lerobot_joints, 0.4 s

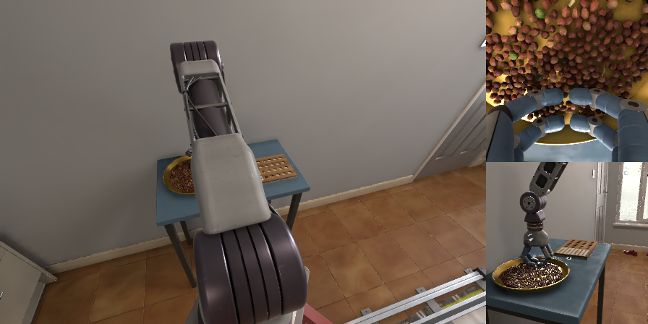R joints 53 66 81 -6 33 -3, 592 -525 3, -4 -5 -100, 71 -70 0, 6, tips 18 -11 131, 18 11 130, -18 11 131, -18 -11 131. Torso joints 528. Head -69 42. Camera 173 112 707, 27 -70 -66, -93 -36 0
{"j1.pos": 52.7, "j2.pos": 65.8, "j3.pos": 80.6, "j4.pos": -6.4, "j5.pos": 33.0, "j6.pos": -2.8, "grip.pos": 5, "thumb_x.pos": 18.4, "thumb_y.pos": -11.1, "thumb_z.pos": 130.8, "index_x.pos": 18.4, "index_y.pos": 10.6, "index_z.pos": 130.4, "middle_x.pos": -18.4, "middle_y.pos": 10.5, "middle_z.pos": 130.6, "ring_x.pos": -18.4, "ring_y.pos": -11.0, "ring_z.pos": 131.1, "t1.pos": 527.5, "pan.pos": -68.6, "tilt.pos": 41.7}

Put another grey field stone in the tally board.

{"j1.pos": 52.8, "j2.pos": 65.9, "j3.pos": 80.9, "j4.pos": -6.6, "j5.pos": 32.6, "j6.pos": -2.8, "grip.pos": 5, "thumb_x.pos": 18.4, "thumb_y.pos": -11.4, "thumb_z.pos": 131.5, "index_x.pos": 18.4, "index_y.pos": 11.9, "index_z.pos": 131.5, "middle_x.pos": -18.4, "middle_y.pos": 11.5, "middle_z.pos": 130.6, "ring_x.pos": -18.4, "ring_y.pos": -11.4, "ring_z.pos": 130.5, "t1.pos": 527.5, "pan.pos": -68.6, "tilt.pos": 41.7}
